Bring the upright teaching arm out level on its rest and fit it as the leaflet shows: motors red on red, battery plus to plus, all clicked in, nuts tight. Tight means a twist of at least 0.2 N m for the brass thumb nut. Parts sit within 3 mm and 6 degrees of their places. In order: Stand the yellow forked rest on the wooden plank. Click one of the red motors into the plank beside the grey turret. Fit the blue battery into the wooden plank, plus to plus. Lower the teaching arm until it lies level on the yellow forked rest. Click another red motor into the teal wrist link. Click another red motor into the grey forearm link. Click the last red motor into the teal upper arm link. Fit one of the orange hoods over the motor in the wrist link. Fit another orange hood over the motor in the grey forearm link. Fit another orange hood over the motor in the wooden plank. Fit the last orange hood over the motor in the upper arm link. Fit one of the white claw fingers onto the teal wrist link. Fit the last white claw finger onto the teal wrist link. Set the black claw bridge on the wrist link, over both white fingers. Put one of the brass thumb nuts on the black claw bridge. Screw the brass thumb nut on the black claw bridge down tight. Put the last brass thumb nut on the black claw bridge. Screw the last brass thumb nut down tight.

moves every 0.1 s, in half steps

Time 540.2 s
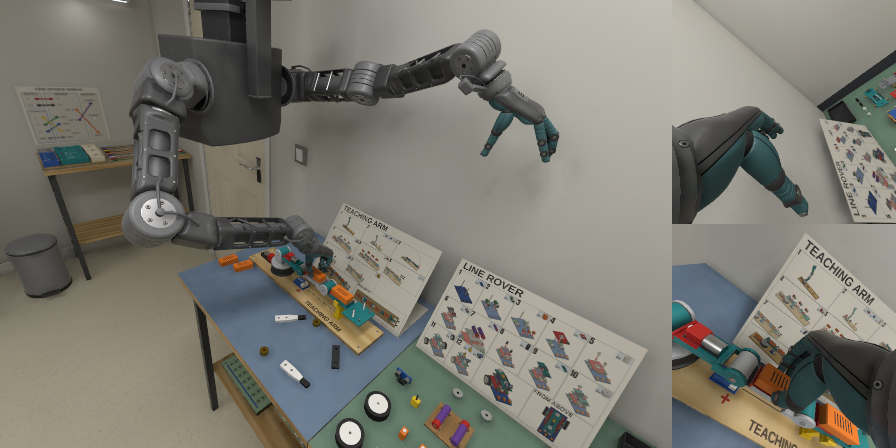C528 R497657455500600498571501570025t515525624i523566625m506565625r490543556e412580388 L599536415525596515416514552096t515512623i521394624m504394625r487393622e521513498

R494518499
R493526498
R489530496
R489530496
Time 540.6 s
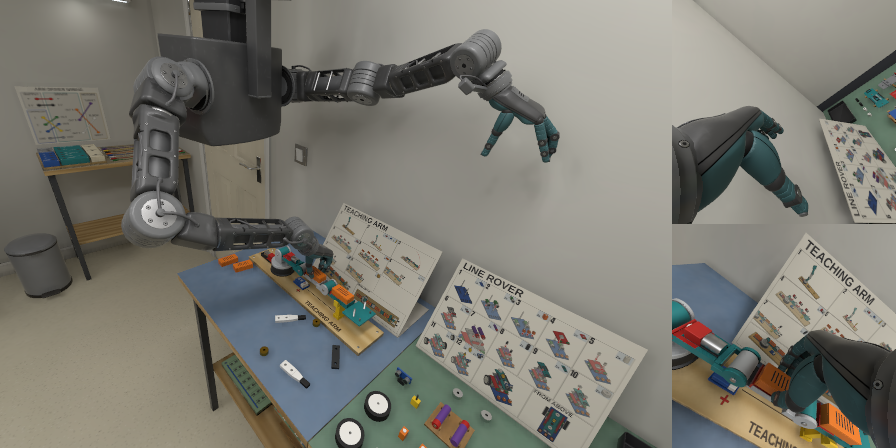C528 R497657456501600499571500570025t515525624i523565625m506565625r490543556e412580388 L599536415525596515416514552096t515512623i521394624m504394625r487393622e521513498

hold
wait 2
R491516494
R492508496
R496500498
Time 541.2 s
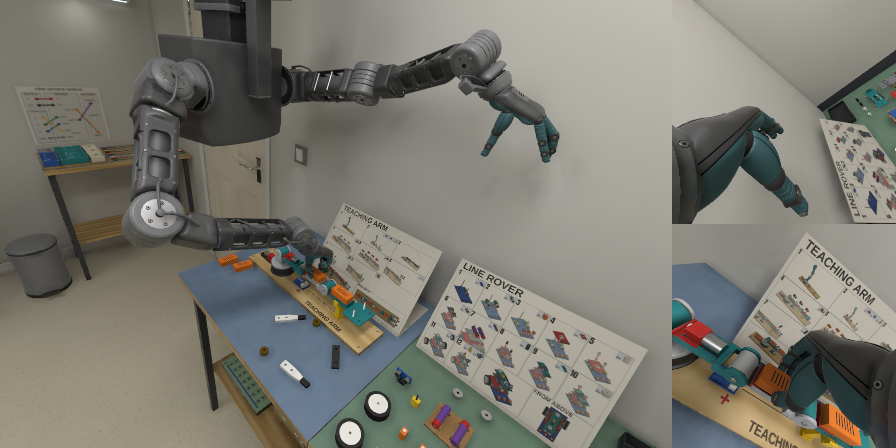C528 R497657455501600498571501570025t515525624i523565625m506565625r490543556e412580388 L599536415525596515416514552096t515512623i521394624m504394625r487393622e521513498

R500492500
R500492500e506492495
hold
hold
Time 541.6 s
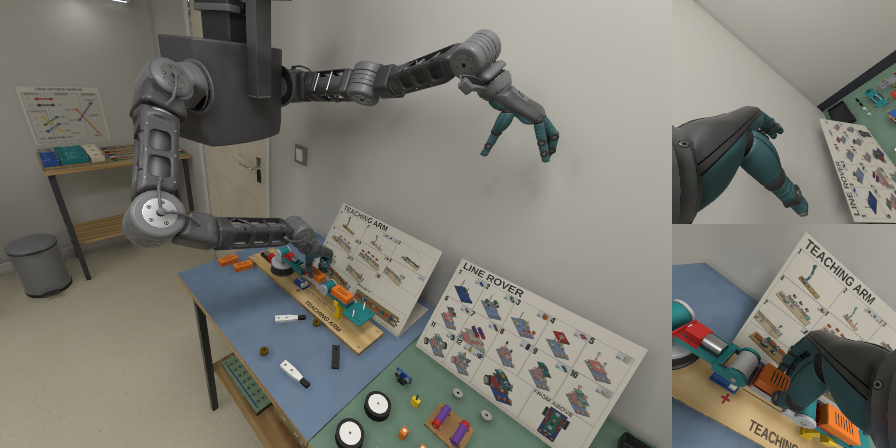C528 R497657455500600498571501570026t515525624i523566625m506565625r490543556e413580387 L599536415525596515416514552096t515512623i521394624m504394625r487393622e521513498

hold
R502496499t502521494i499490497m499490496
R502500499t500507499i500496499m500496499
R500502500t500499500i500501500m500501500
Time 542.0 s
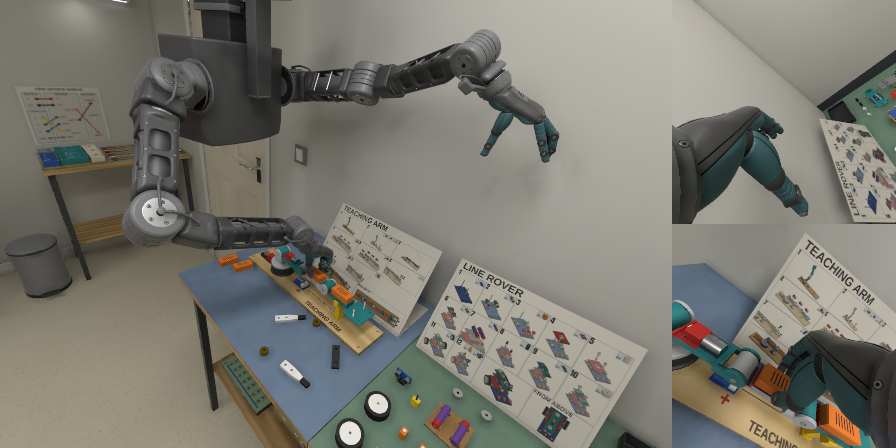C528 R497657456500600498571501570027t515524625i523566625m506565625r490543556e413580387 L599536415525596515416514552096t515512623i521394624m504394625r487393622e521513498

Rt500497500i500504500m500503500
R499486498t500496499i500506500m500505500
R496466501500498500500t500492499i500510500m500512500r500499504
R480450510500488500500t500494500i500507500m500509500r500499505
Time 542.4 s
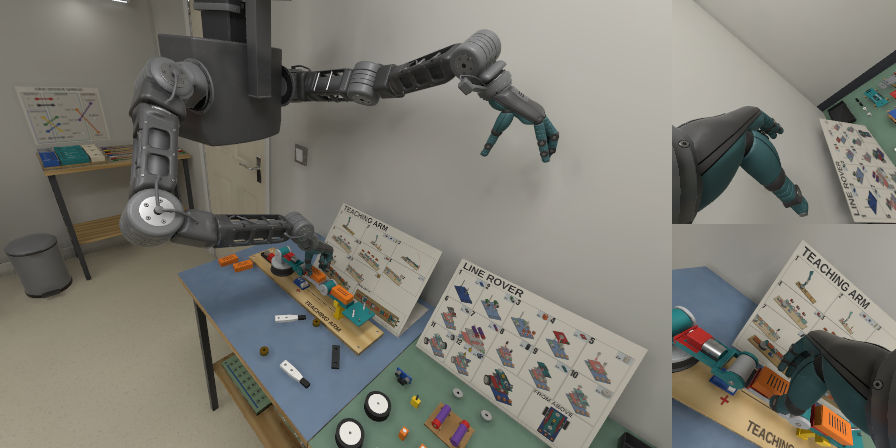C528 R497652456501600498570501571042t515517624i523575625m506575625r490542558e412579386 L599536415525596515416514552096t515512623i521394624m504394625r487393622e521513498

R458448521501476502500t500497500m500505500r500499506
R432468536501460502500r500499505
R412494546500448500500t500501500r500499505
R401510552500442500500
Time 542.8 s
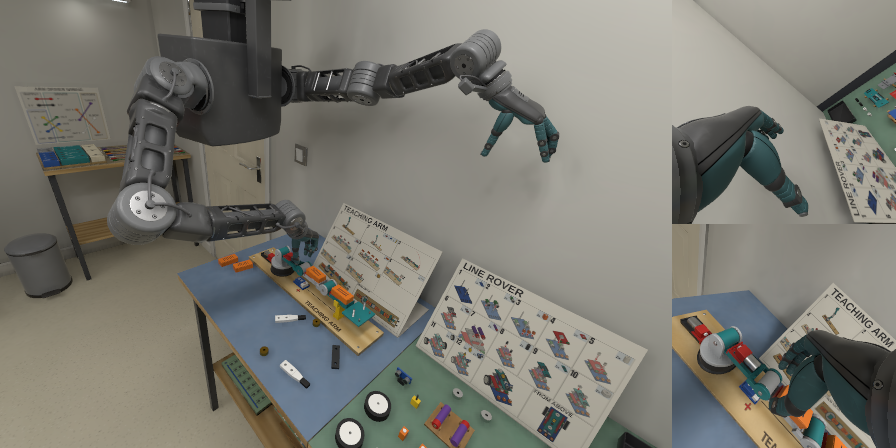C528 R482647464501600498546501589046t515516624i523576625m506577625r490540565e411574382 L599536415525596515416514552096t515512623i521394624m504394625r487393622e521513498

R400512553501442502500
R401514552501442502500
R403514554501442502500
R403512554501442502500
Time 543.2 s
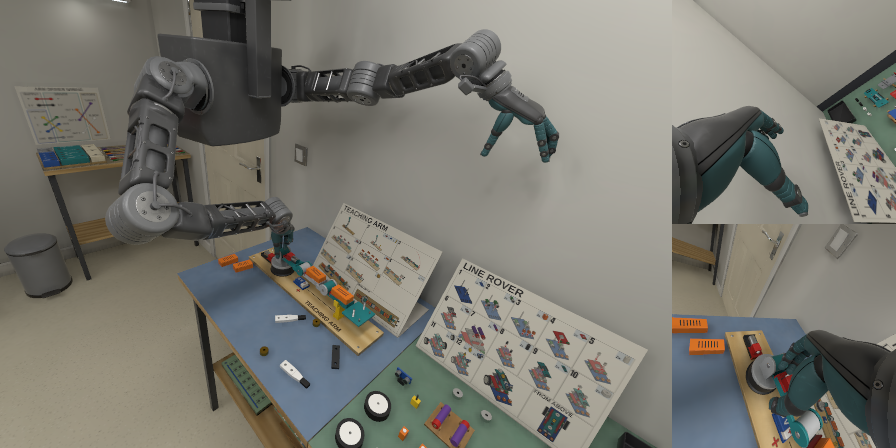C528 R462650475501600499506501600045t515517624i523576625m506577625r490540566e411574383 L599536415525596515416514552096t515512623i521394624m504394625r487393622e521513498

R403512554501440502500e525508513
R401512552501442502500e529512518
R403514551501442502500
R403522551501444502500
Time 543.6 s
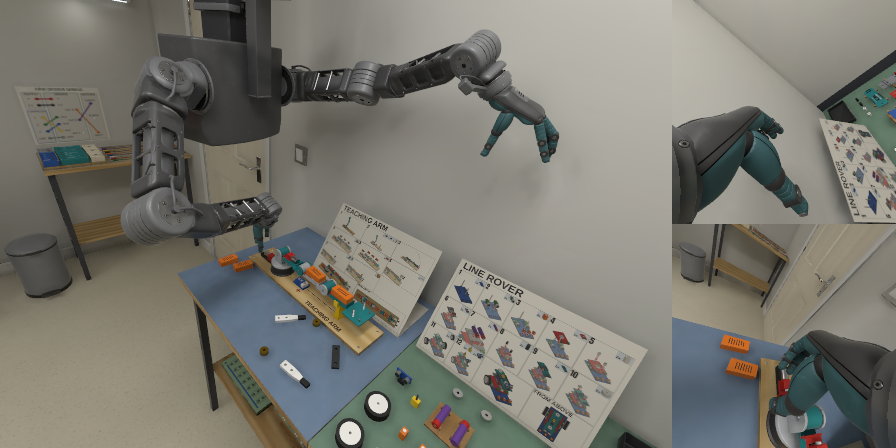C528 R444652484501600499470501595045t515517624i523576625m506577625r490540566e416577386 L599536415525596515416514552096t515512623i521394624m504394625r487393622e521513498

R411532548501448502500
R435546537500462503500
R461558522500476503500
R483558508
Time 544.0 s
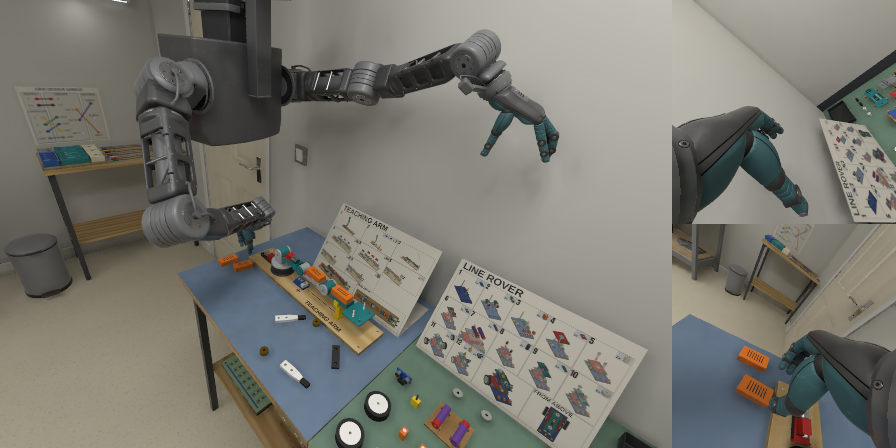C528 R429663492500600500443500582045t515517624i523576625m506577625r490540566e420583394 L599536415525596515416514552096t515512623i521394624m504394625r487393622e521513498

R494548502500496500500
R500528500
hold
hold
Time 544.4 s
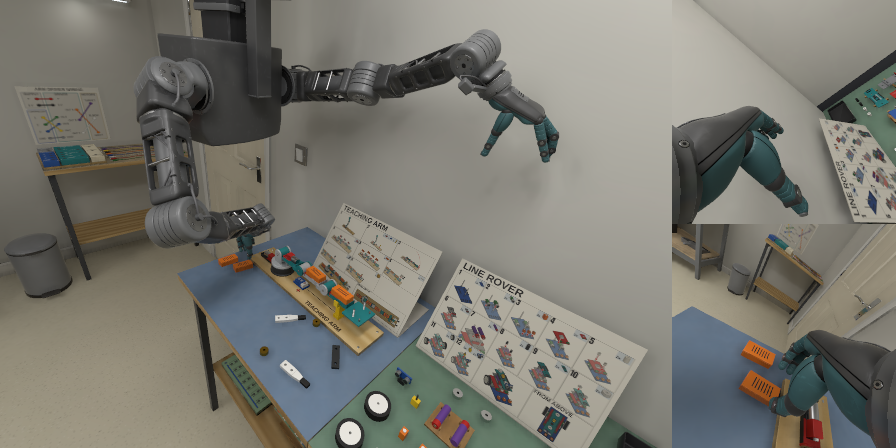C528 R429668492500600500442500582045t515517624i523576625m506577625r490540566e420585396 L599536415525596515416514552096t515512623i521394624m504394625r487393622e521513498

hold
R495514496t500501500
R490530493t500506500i500497500m500497500r500500499
R486542491t500501500i501500500m500499500r500500501
